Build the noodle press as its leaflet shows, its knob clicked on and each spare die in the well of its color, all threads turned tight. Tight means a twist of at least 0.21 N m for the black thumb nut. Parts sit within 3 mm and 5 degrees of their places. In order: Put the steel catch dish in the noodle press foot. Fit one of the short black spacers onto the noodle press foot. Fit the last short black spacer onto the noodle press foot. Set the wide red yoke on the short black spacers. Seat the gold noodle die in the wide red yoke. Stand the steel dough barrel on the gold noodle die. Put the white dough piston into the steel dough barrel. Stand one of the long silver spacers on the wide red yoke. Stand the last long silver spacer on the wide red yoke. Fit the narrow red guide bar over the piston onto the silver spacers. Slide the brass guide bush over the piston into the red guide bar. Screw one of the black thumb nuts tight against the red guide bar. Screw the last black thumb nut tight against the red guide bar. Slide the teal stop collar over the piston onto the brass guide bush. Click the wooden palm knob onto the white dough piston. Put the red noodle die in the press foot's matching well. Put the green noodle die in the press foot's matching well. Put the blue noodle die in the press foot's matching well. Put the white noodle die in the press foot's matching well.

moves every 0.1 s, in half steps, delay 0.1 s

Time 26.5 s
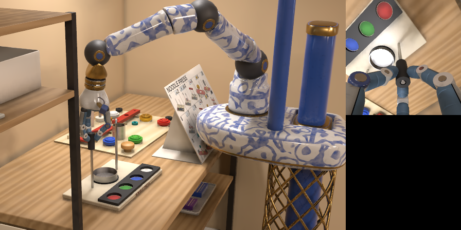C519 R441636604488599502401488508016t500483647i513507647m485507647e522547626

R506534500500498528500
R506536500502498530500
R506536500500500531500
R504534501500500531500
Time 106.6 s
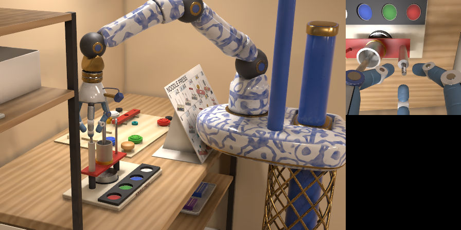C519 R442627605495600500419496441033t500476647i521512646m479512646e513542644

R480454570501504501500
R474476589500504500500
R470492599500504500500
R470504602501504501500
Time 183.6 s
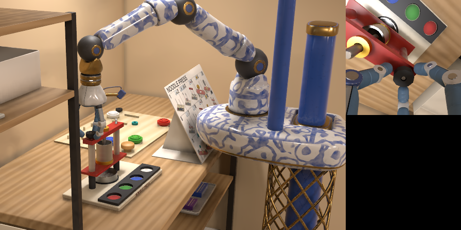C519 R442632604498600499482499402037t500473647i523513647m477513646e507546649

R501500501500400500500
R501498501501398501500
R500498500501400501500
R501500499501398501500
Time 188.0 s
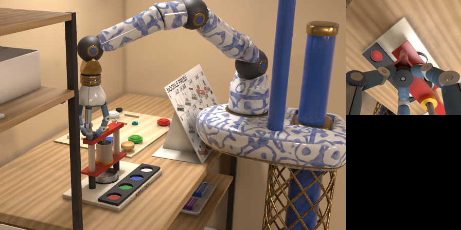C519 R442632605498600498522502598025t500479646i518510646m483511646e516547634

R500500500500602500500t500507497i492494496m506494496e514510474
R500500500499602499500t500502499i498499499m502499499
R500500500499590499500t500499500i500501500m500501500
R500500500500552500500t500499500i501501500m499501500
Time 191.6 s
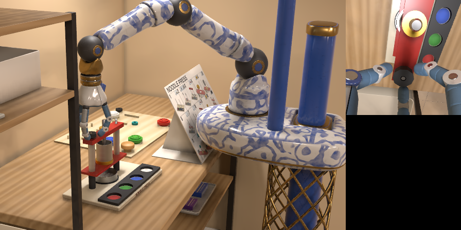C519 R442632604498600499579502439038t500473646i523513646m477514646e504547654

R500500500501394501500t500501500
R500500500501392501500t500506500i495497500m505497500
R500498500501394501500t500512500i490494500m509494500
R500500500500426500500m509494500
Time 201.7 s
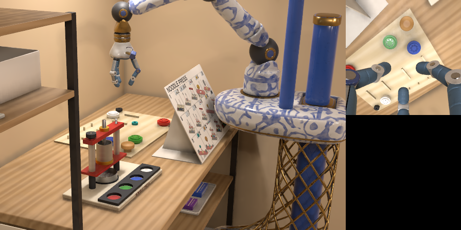C519 R456619708500600499400500493044t500470647i526515647m474515646e532534723

R487540602501452501500
R488542600501452501500
R489544599500452500500
R488546598500454500500
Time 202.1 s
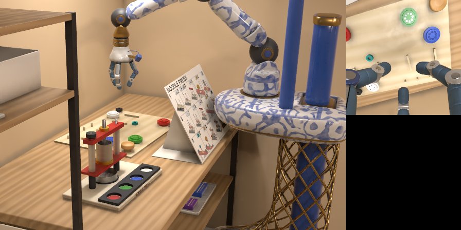C519 R453628731500600500410500457044t500470647i526515647m474515646e528537735

R488548598500454500500
R489548596500454500500
R488548598501454501500
R485548598500454503500
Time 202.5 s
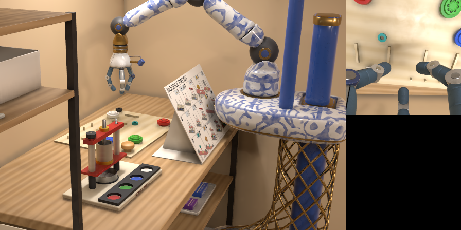C519 R451638750501600500427500431044t500470647i526515647m474515646e524542744

R487550596500456500500
R487550596500456500500
R485550595501454501500
R487550596501454501500
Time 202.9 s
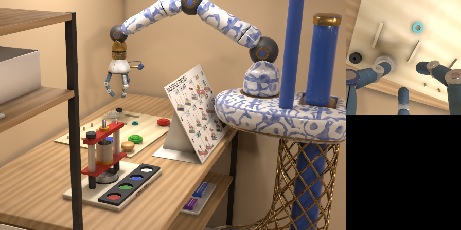C519 R448649771501600499455500411044t500470647i526515647m474515646e520553758

R485550595500456503500
R485552589500458503500
R488550581501462501500
R490542555501472501500
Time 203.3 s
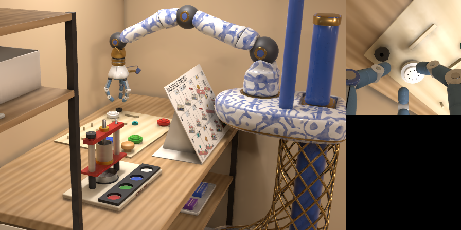C519 R444662794500600500491500400044t500470647i526515647m474515646e516574772

R493532535501484501500
R496516516501492501500
hold
hold
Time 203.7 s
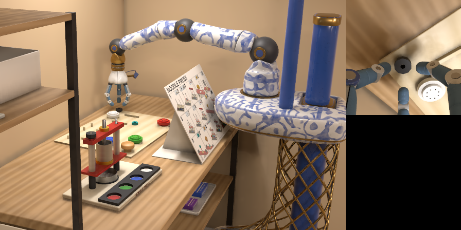C519 R443668801500600500503500400044t500470647i526515647m474515646e516581774

hold
hold
hold
R504502501
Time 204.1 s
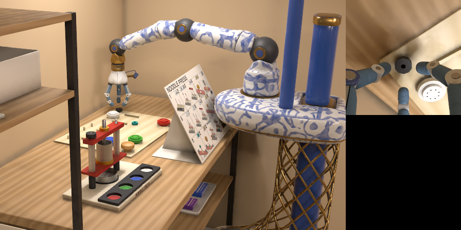C519 R443667801500600500503500400044t500470647i526515647m474515646e516581773

R506506503
R503514503
R501522501
R501528501
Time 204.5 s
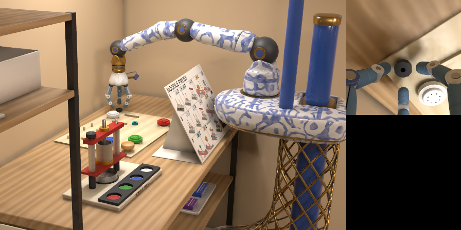C519 R444670802500600500503500400044t500470647i526515647m474515646e516582774

R501528501t500503500i498499500m502499500
R500520500t500508500i493496500m507496500
R500510500t500512500i490494500m510494500
Rt500512500i490494500m510494500
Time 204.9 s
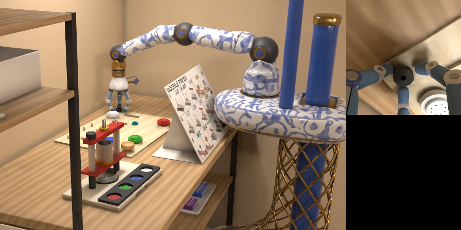C519 R444675802500600500503500400036t500475647i523513647m477513647e515585774

Ri492496500m508495500
Rt500503498i494497497m506496497
Rt500508494i488493492m512493492
R500498500t500512492i484490489m516490489
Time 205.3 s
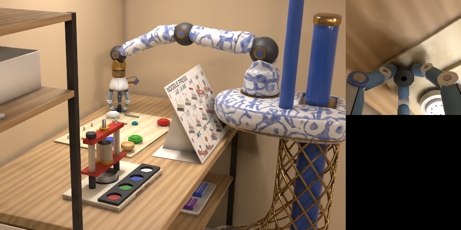C519 R444675802500600500503500400027t500480647i519511648m481511648e515585774

R500484500t500512494i485491491m515491491
R501468499i486492493
R500442497m514492493
R503422494
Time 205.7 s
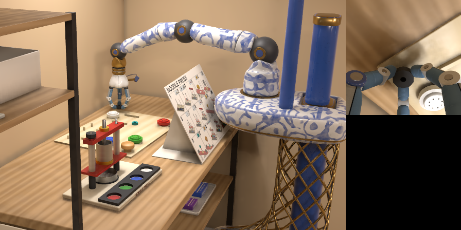C519 R444670802500600500503500400025t500480646i518510646m482510646e516582774

R510416484
R515420476
R522446466
R528476460500502497500
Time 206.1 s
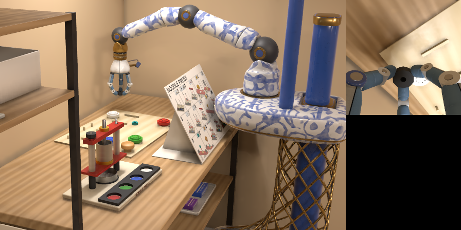C519 R446653798499600501502501400025t500480646i518510646m482510646e519567773

R524500467
R515516479499500499500
R507514490i487491493
hold
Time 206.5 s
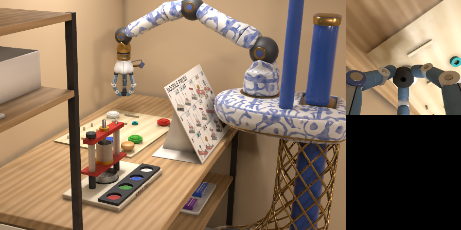C519 R451654791500600500502500400025t500480646i518510646m482510646e522558770

hold
B500503500
B500510500
B500521499
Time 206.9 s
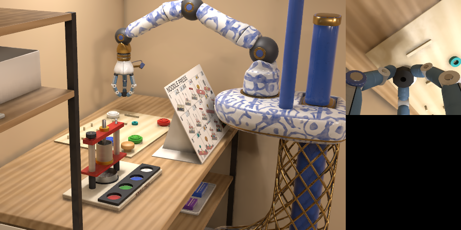C519 R450654790500600500502500400025t500480646i518510646m482511646e521558769

B499531499
B499539499
Rm513491493 B499544499
B499547499
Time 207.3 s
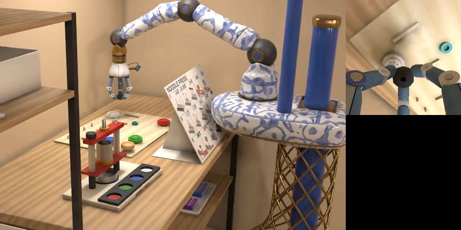C519 R446654777500600500502500400025t500480646i518510646m482511646e518558758

R499500499 B499547499
B499546498
B499540499
B500532499
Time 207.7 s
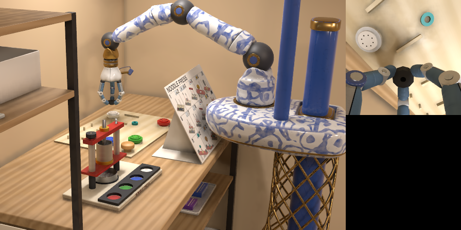C519 R440654758501600500501500400025t500480646i518510646m482510646e511558739

B500522499
B500513499
hold
hold
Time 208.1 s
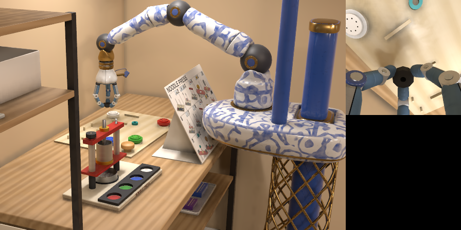C519 R437654750501600500501500400025t500480646i518510646m482510646e508558729

hold
hold
hold
hold
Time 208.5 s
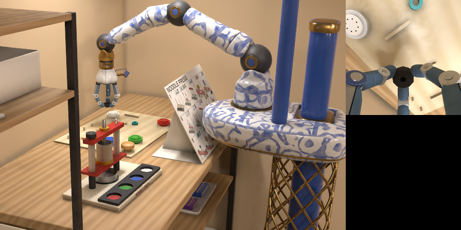C519 R437654751500600500501500400025t500480646i518510646m482510646e508558729

R503498483500494500500
R506494462500486500500
R513486438500476500500
R517480419500470500500
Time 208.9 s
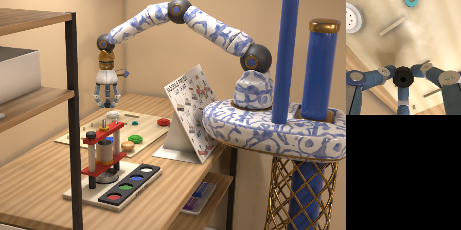C519 R438653745500600500508500400025t500480646i518510646m482510646e508556728

R515474409500466500500
R514466405499464499500
R515460404499462499500
R515456404499462499500
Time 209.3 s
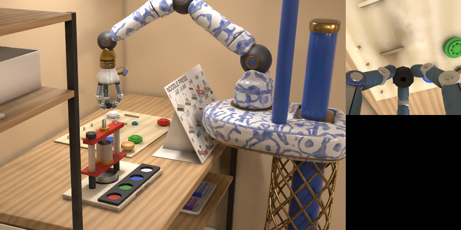C519 R441647724500600500535500406025t500480646i518510646m482510646e511546720

R515454406499464499500t500512494i488490493m512490493
R515450404499464499500
R515450404499464499500
R514450405500464500500
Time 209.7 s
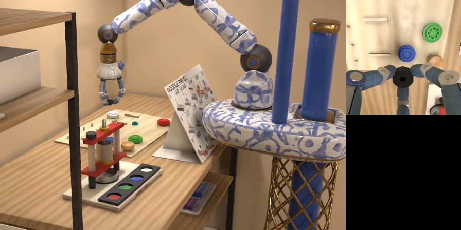C519 R444636703500600500559500420025t500479646i518509646m482510646e516538712

R513450404499462499500
R513452406497464500500
R513456406497464500500
R517460405499464499500
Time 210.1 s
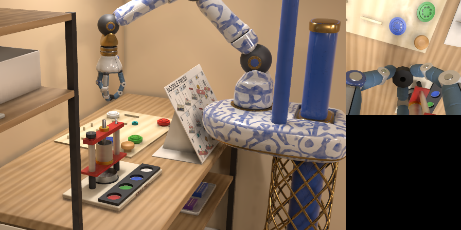C519 R447625682500600500580500440025t500479646i518509646m482509646e519533705

R515468404500464500500
R517476405500462500500
R518488406499462499500
R521500406497464500500
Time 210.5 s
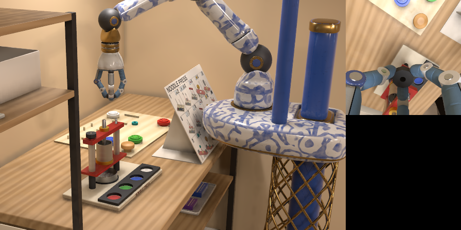C519 R451619660500600500594500465025t500479646i518509646m482509646e519531698

R523514411499466501500
R521526418500468500500
R515530442500478500500
R509528467499486501500
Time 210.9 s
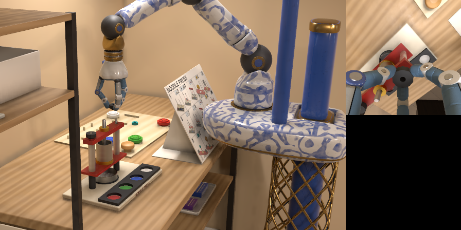C519 R455623642500600500599500489025t500479646i518509646m482509646e516534690

R505516486
hold
hold
hold
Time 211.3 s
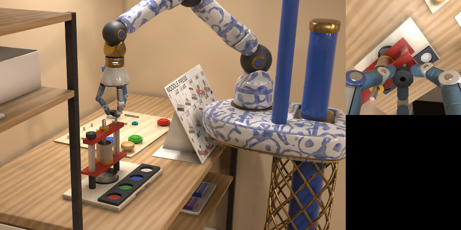C519 R456626638499600500600501494025t500479646i518509646m482509646e515536688

hold
hold
R504502501
R507504504501500501500
R506508503503500503500
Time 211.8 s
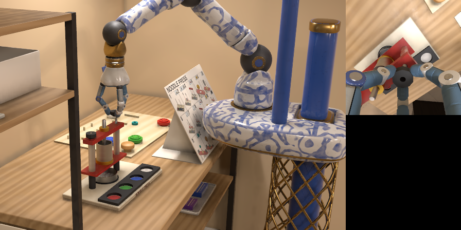C519 R457626639499600500600500493025t500479646i518509646m482509646e515536688

R501510499
R500510500
R501510501
R501510501
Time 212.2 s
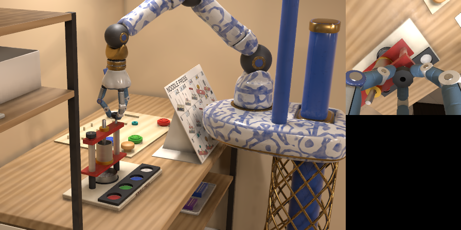C519 R457628639498600501600502493025t500479646i518509646m482509646e515536687

R500510500
R500498500
hold
hold
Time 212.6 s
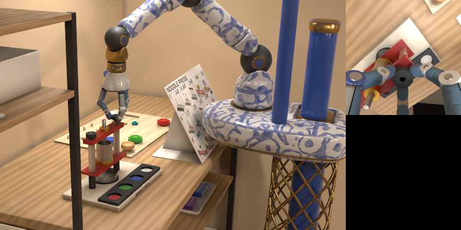C519 R457629639498600501600502493025t500479646i518509645m482509645e515536687

hold
hold
hold
R500494500
R500490500
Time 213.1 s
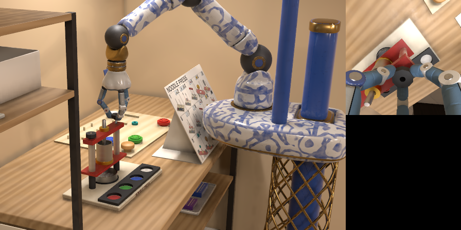C519 R457628639498600501600502493025t500479646i518509645m482509645e515536687

R500488500
R499488501
R500492503
hold
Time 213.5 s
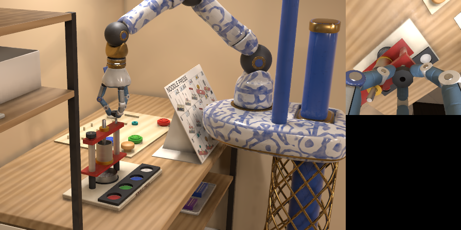C519 R457626639498600501600502493025t500479646i518509645m482509645e516535688

hold
hold
R501502499t500514494i489491494m512492494
R501504496500500503500
R500508497
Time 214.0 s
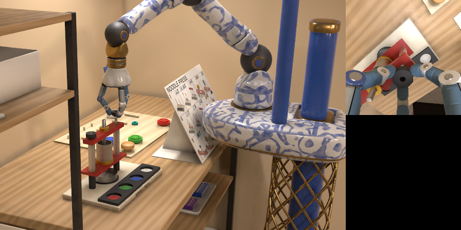C519 R457627639498600501600502493025t500479646i518509645m482509645e516535688

R500508500
R501510501
R501510501
R500508500
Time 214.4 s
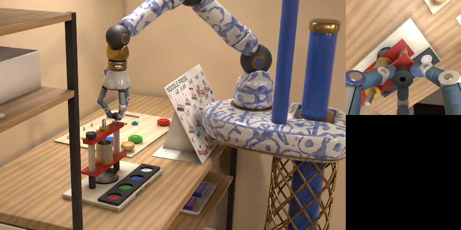C519 R457629639497600501600503493025t500479646i519509646m482510645e516535687

R500508500
R500508500
R500510500
hold
